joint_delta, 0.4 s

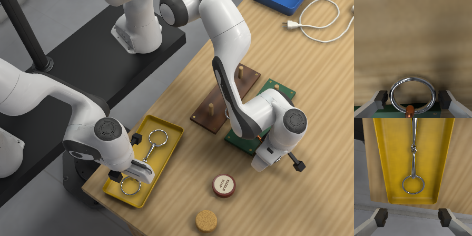R joints 6 9 21 139 -6 33 -75, 495 -128 109, 0 0 -100, 95 30 0, 80. L joints 1 57 10 70 -10 64 -170, 771 266 19, -17 4 -98, -5 -100 -3, 80. Camera 1076 -376 1418, -39 33 -86, 73 68 -7

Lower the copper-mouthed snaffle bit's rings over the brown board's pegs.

L500501500503499496500479
